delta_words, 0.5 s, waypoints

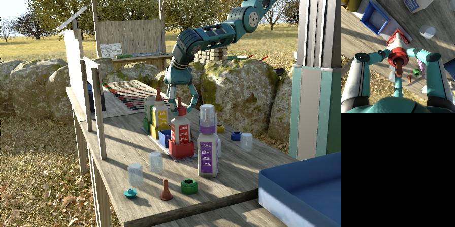R 17 279 1088, 0 100 1, 56 1 -83, 42, tips 0 -29 152, 26 15 151, -25 14 152. Base. Camera 1250, -1 26 97, 100 5 0

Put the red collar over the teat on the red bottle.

R right 1 near 1 tipnear 4 ccw 7 tipright 3 open 12t500492500i506504500m494504500 B500500500
